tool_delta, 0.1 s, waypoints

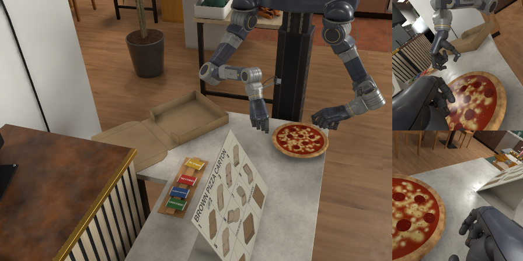R 242 1048 1324, 19 98 1, 2 1 -100, 21, tips 16 22 109, 17 72 108, 6 44 73, -10 40 65, -21 39 59. L 473 1039 1307, -27 96 11, 96 28 -6, 28, tips 15 -17 110, 16 -75 107, 6 -44 73, -10 -40 65, -21 -39 59. Base. Camera 1121, -3 62 79, 100 5 0

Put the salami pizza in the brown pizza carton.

R513519508498502505506t500494497i500507499m500500501r500500501l500500501 L494522498504501503496t501497498i500500500r500500500l500500499 B500500501
